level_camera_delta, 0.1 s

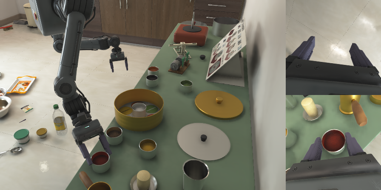R -150 635 555, 47 58 -67, -81 0 -58, 62. L -167 816 1533, 12 99 -11, -99 12 -6, 94. Base. Camera 1352, 0 56 83, 100 0 0

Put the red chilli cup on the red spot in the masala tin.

R500491500500500500492 L500500500 B500500500
